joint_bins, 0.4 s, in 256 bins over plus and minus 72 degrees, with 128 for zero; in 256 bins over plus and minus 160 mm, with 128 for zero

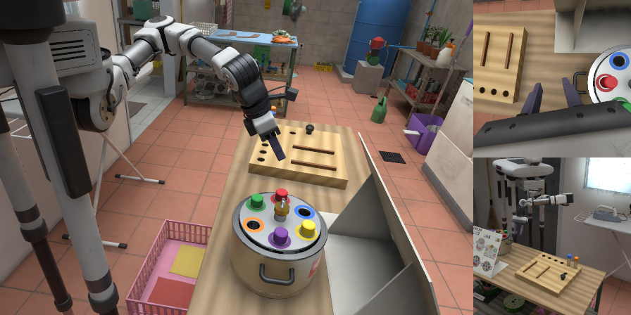R joints -27 104 81 136 102 73 -68, 552 -307 198, 34 -37 -87, -73 -68 0, 40. Torso joints 637. Base. Camera -50 -595 570, 70 48 -52, 60 -80 7

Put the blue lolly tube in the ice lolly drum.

113 125 131 120 130 126 137 92 128 128 128 128
